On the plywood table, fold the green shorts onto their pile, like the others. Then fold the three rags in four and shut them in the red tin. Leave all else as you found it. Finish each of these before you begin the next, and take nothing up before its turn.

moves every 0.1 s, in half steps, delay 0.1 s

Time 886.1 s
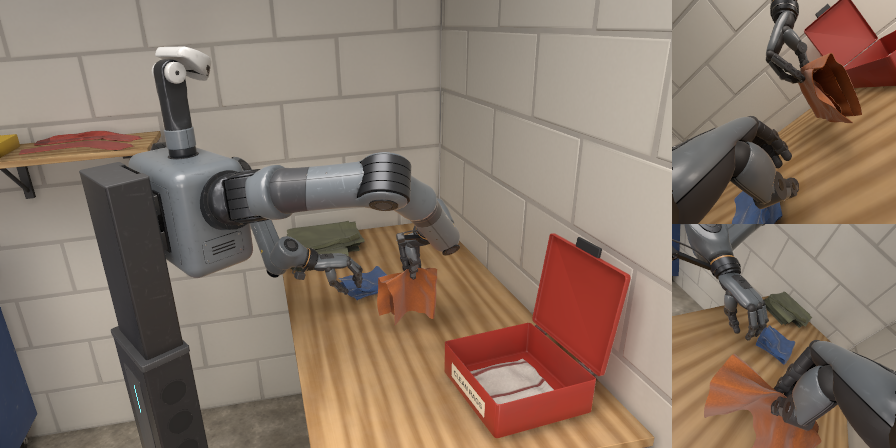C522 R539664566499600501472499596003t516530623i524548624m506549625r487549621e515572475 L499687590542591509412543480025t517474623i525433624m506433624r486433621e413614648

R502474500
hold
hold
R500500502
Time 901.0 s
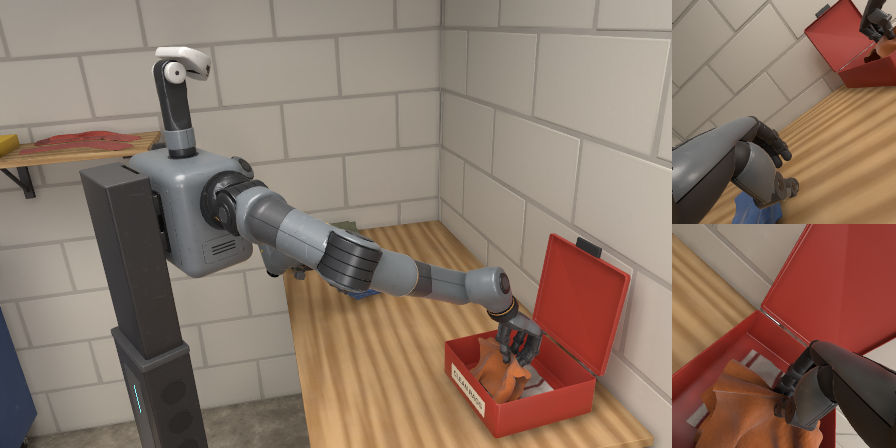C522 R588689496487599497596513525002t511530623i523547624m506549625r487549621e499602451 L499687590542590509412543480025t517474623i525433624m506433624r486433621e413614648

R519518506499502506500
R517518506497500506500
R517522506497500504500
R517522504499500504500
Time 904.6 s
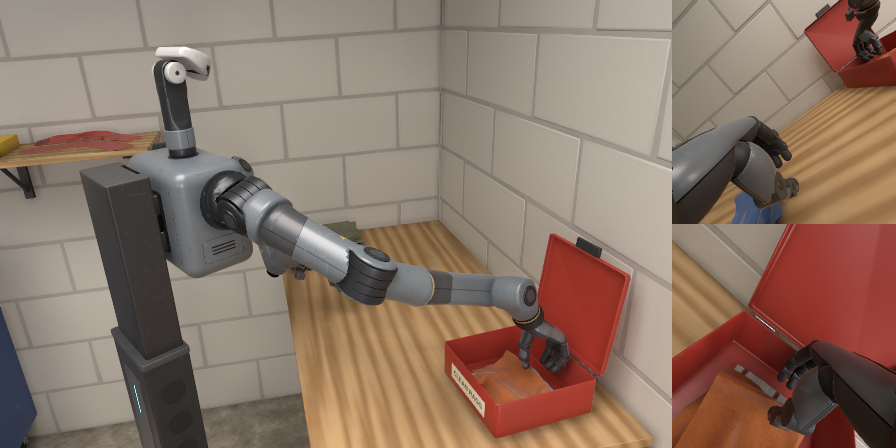C522 R603694499489599497596511524035t517521623i526572624m506572625r485572621e505613463 L499687590542590509412543480025t517474623i525433624m506433624r486433621e413614648

R498462502503500494500
R493462505501500494500
R487460508501500494500
R485456508501500494500
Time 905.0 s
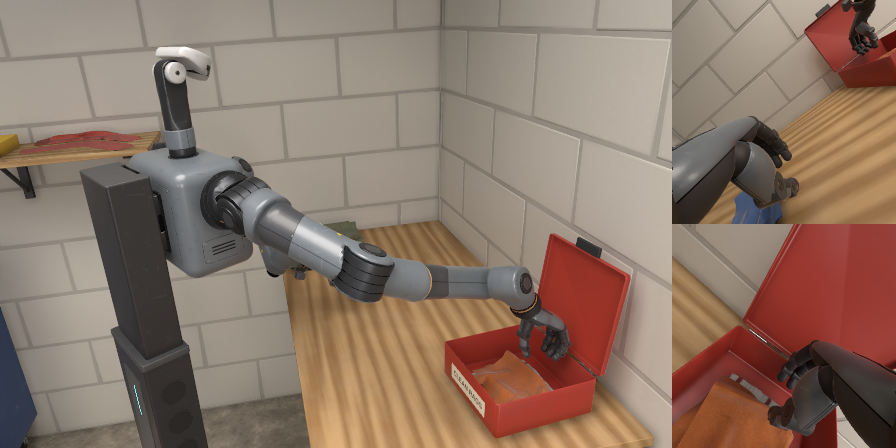C522 R602686501495600498597506524035t517521623i526572624m506572625r485572621e503608457 L499687590541591509412543480025t517474623i525433624m506433624r486433621e413614648

R485458510501500496500e493466479
R485458512503500496500e491462479
R485460512503500496500
R491476507
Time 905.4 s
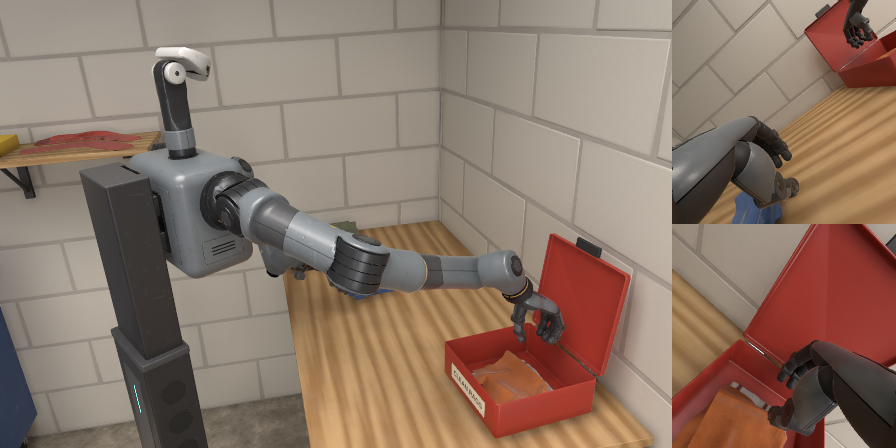C522 R599677503499600500597501524035t517521623i526572624m506572625r485572621e501600453 L499687590541591509412543480025t517474623i525433624m506433624r486433621e413614648

R498492502500500498500
hold
hold
R500500500
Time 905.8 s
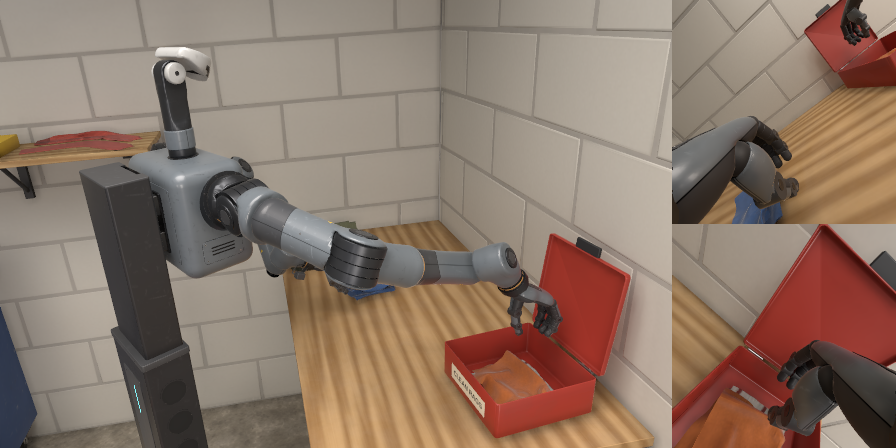C522 R599675503500600500597500524035t517521623i526572624m506572625r485572621e501600452 L499687590542590509412543480025t517474623i525433624m506433624r486433621e413614648

hold
hold
R498498498
hold
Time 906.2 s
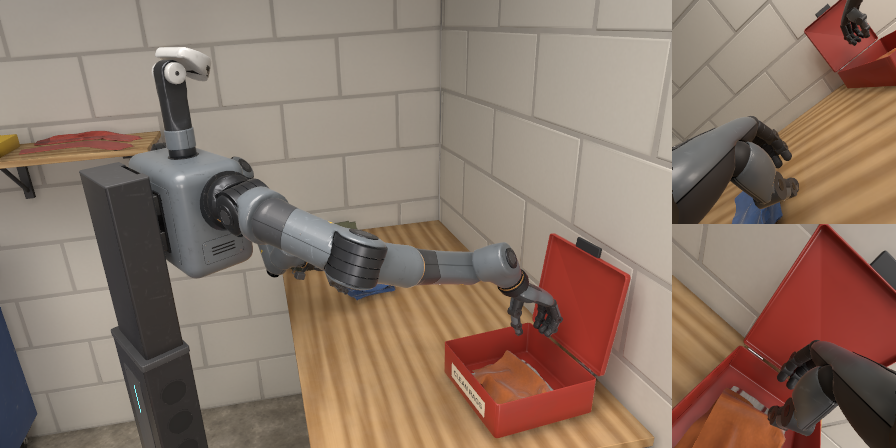C522 R598675503500600500597500524035t517521623i526572624m506572625r485572621e501600452 L499687590542590509412543480025t517474623i525433624m506433624r486433621e413614648

hold
hold
R482516488496500501500t500505500i500495500m500494500r501494500
R465532477492500503500t500511500i499490500m500489500r501489500
R456540470490500503500t500503500i500497500m500498500r500495500
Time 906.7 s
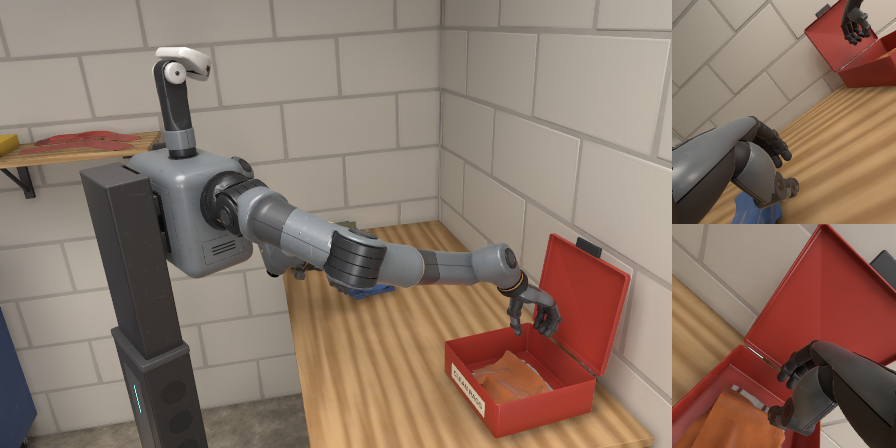C522 R596677502500600498597501524030t517523623i526570624m506569625r485569621e499599450 L499687590541591509412543480025t517474623i525433624m506433624r486433621e413614648

R456538470492500503500t501511498i500495499m500498499r500496500
R454538470492500503500t499500500i500498500m500497500r500497500
R458538471492500501500t500502500i500497500
R467540476492500501500t500501501i500497501m500496500
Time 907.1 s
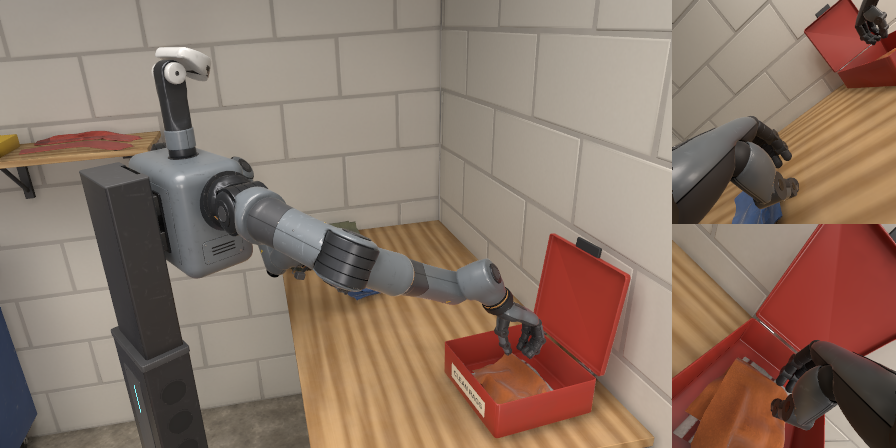C522 R586685495498600492597504524017t517531623i525564624m506564625r486563621e495597446 L499687590542590509412543480025t517474623i525433624m506433624r486433621e413614648

R474540483492498501500t501507498i500496499m500498499
R479540483492498501500t502522492i499488496m500494497
R479540483494500501500t500502500i500498500m500499500
R479542483494500501500t501508498i500495499m500497499
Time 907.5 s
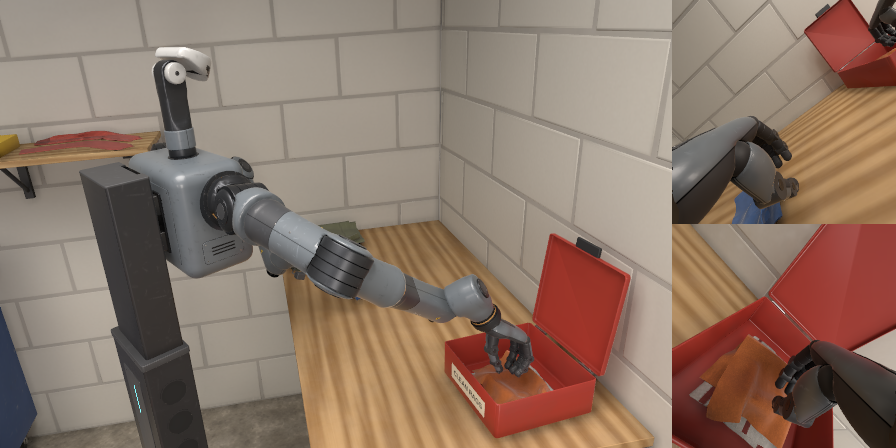C522 R580694491497599486597506525000t518543620i524556622m506559623r486561621e493601445 L499687590542590509412543480025t517474623i525433624m506433624r486433621e413614648

R480538485494500499500t499489504i500505502m500503502
R487530494
R492522503
R497518506
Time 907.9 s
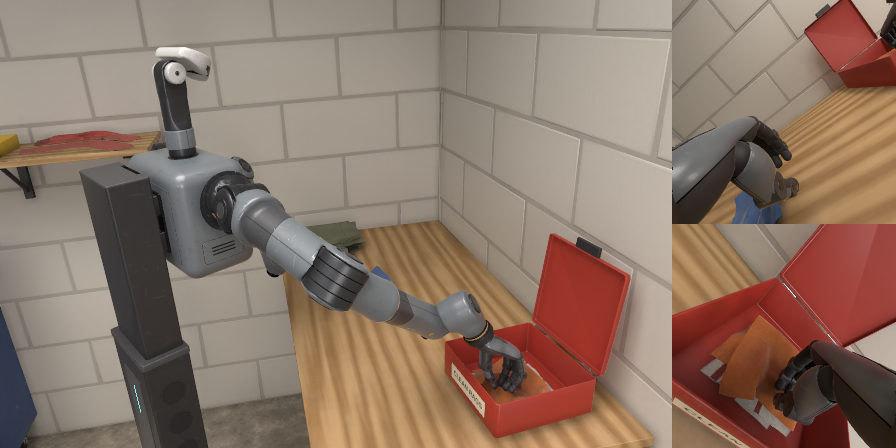C522 R577701488497599483597507524009t517535623i525560624m506561625r486561621e491606445 L499687590542590509412543480025t517474623i525433624m506433624r486433621e413614648

R497516506
R498510512
R496502517
R496500519
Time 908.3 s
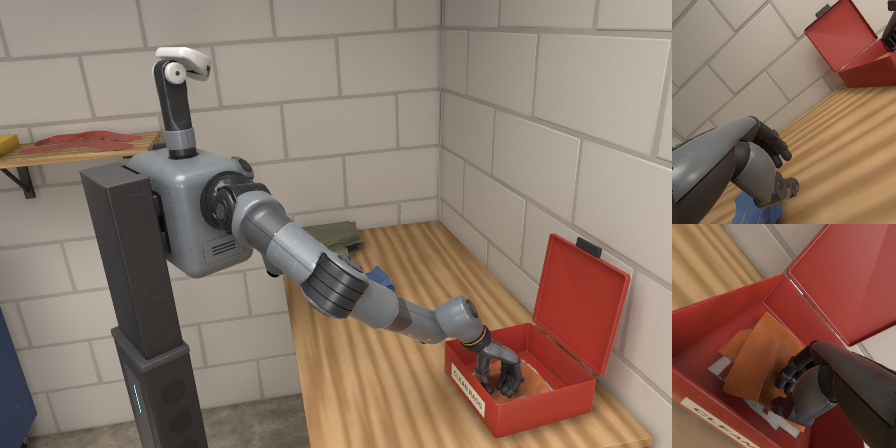C522 R576704491497599483597507524012t517533623i525561625m506561625r486561621e491609446 L499687590542590509412543480025t517474623i525433624m506433624r486433621e413614648

R497500521
R497500521
R497500521
R496500519
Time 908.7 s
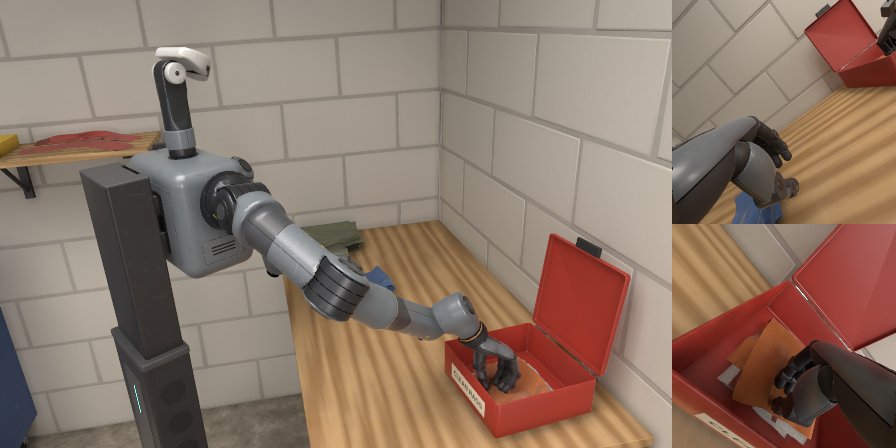C522 R576704495497599483597507524012t517533624i525561625m506561625r486561621e492611447 L499687590542590509412543480025t517474623i525433624m506433624r486433621e413614648

R498500518
R498500518e509498507
R496500519e507498505
R496498519e503508506
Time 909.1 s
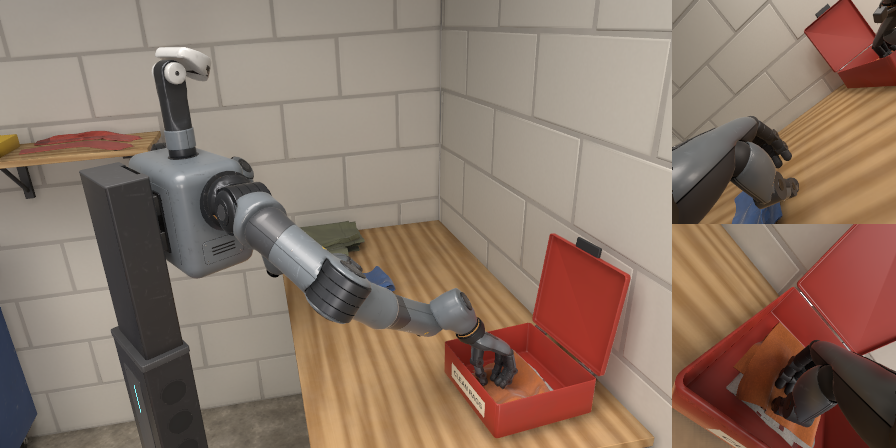C522 R575704499498599483597507524012t517533624i525561625m506561625r486561621e493612448 L499687590542590509412543480025t517474623i525433624m506433624r486433621e413614648

R496500519e501512506
R497500521
R496500519
R498498518
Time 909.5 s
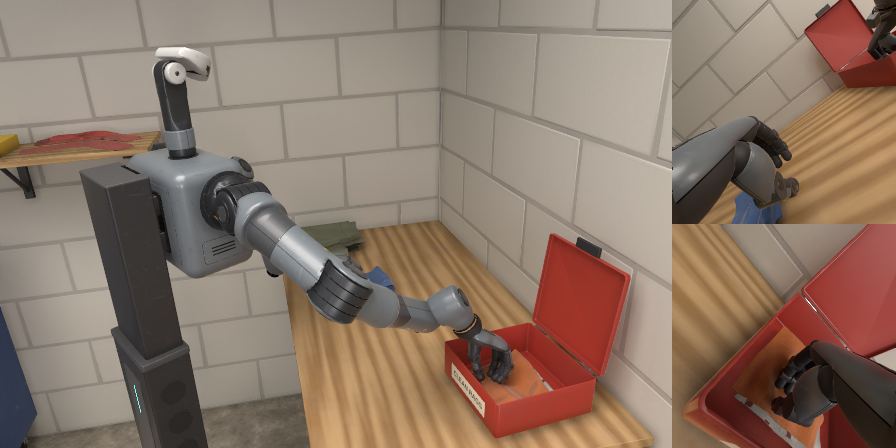C522 R575704503497599483597507524012t517533624i525561625m506561625r486561621e494614450 L499687590542590509412543480025t517474623i525433624m506433624r486433621e413614648

R498500518
R498500518
R498496516
R498480516
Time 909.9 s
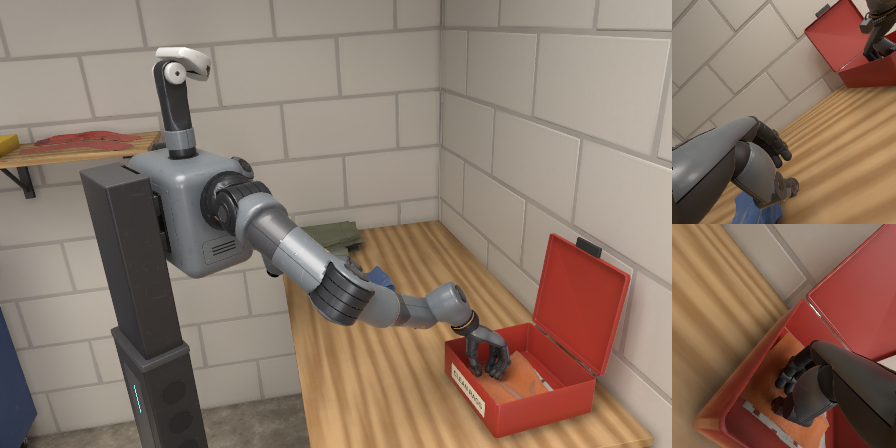C522 R574704507497599483597507524012t517533624i525561625m506561625r486561621e494616451 L499687590542590509412543480025t517474623i525433624m506433624r486433621e413614648

R500464516
R502456514
R502454514
R507452509506496501500
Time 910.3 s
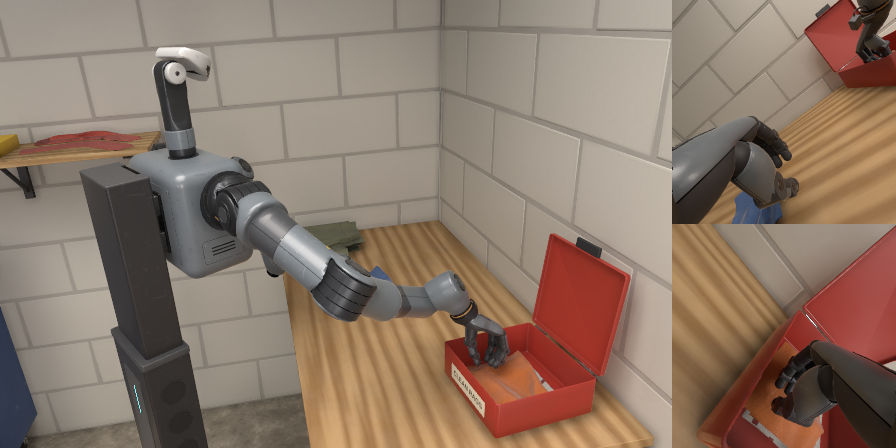C522 R574697510498599483597507524012t517533624i525561625m506561625r486561621e496612450 L499687590542590509412543480025t517474623i525433624m506433624r486433621e413614648

R513452504512494500500
R514450500516494498500
R514450500516492498500e500448486
R514450500514492498500e501450490
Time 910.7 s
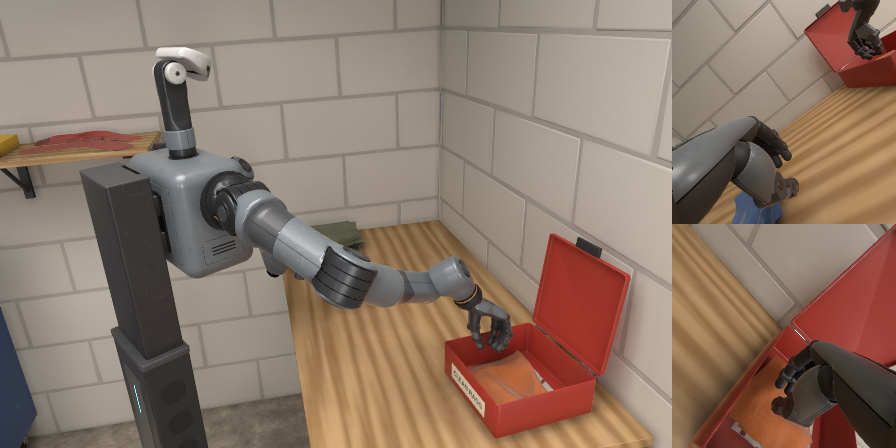C522 R577686511499600492596503529012t517533624i525561625m506561625r486561621e495602447 L499687590542590509412543480025t517474623i525433624m506433624r486433621e413614648

R514452502514494498500e499456492
R508470501
R502490502504498499500
hold
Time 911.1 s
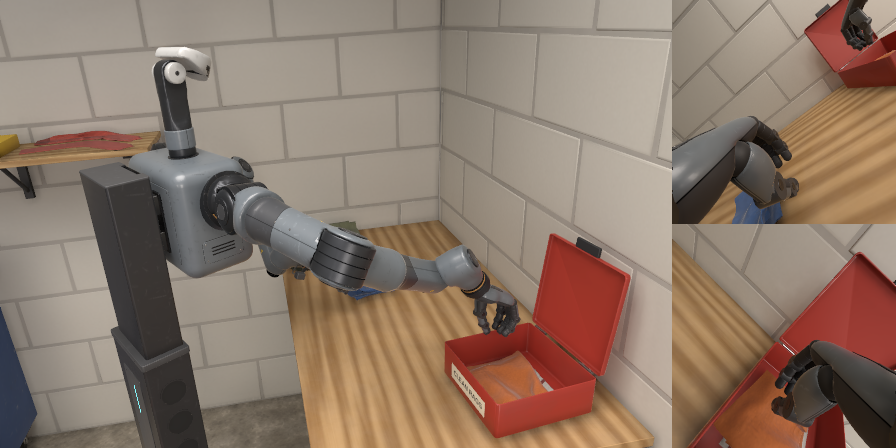C522 R580678512500600499595500532012t517533624i525561625m506561625r486561621e495596446 L499687590542590509412543480025t517474623i525433624m506433624r486433621e413614648

hold
hold
hold
R489492520500492500500t500494500i501506500m500505500r499505500 L492486519500506502500
R477486539500484498500t500489500i501511500m500511500r499510500 L488472534501512504500
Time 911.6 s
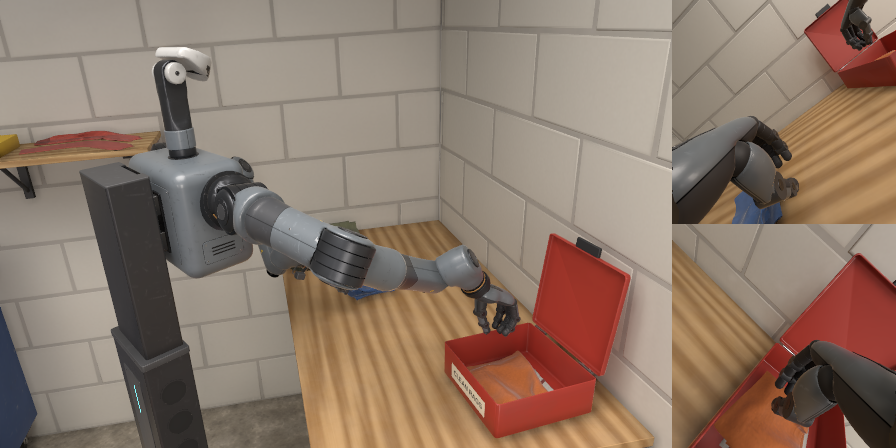C522 R579678512500600500594500533012t517532624i525561625m506561625r486561621e495596446 L499687590541591509412542480025t517474623i525433624m506433624r486433621e412612649

R472482548500482498500t500484500i501516500m500515500r499516500 L485464542499514504500
R470480548502482498500t500482500i502517500m500517500r499512500 L485464542498514502500e464444531
R472480548502482498500t500485500i501515500m500515500r499515500 L485464540500514502500
R474484546502482498500t500490500 L487464538501514504500
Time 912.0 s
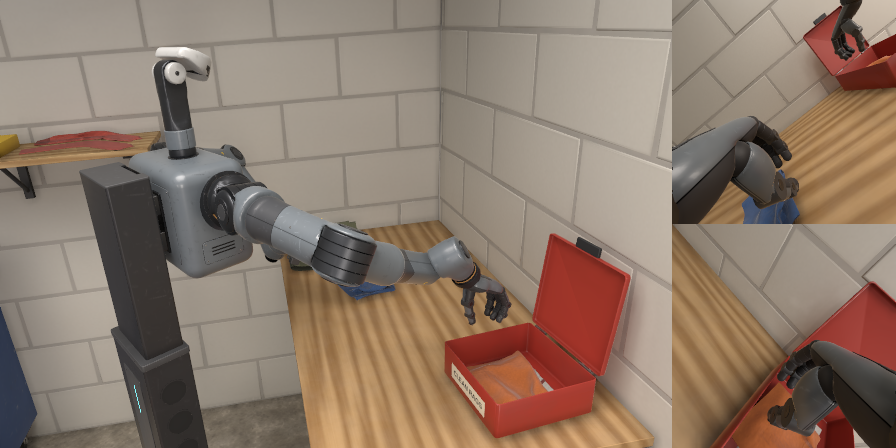C522 R574674523502600501589498546048t517515624i526579625m506579625r485577621e496594447 L496680599540592505409540489025t517474623i525433624m506433624r486433621e404601656

R474484544502482498500 L489464538499514504500
R472484544502480500500 L487466540499514504500
R470490548500480500500 L485476542500514502500
R468500551500478500500 L485484542500514500500
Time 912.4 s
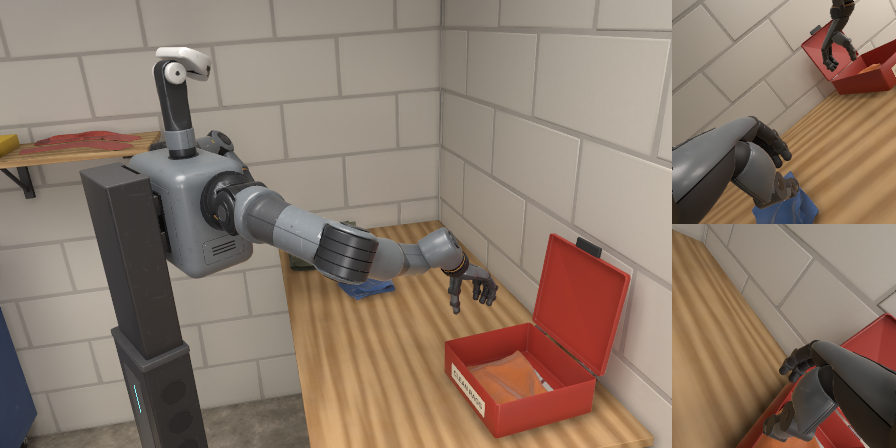C522 R568671532503600502581497558062t517508624i527586625m506586625r484585621e497595448 L493672607537593501407537499025t517474623i525433624m506433624r486433621e394592660

R466504551500476500500r500501500 L485488542500516502500e457478508
R466504551502476500500 L485488540500516502500e456484504
R466504551502478500500 L485488542500516500500e448496503
R468502551502478500500 L485488542500516500500e450504501
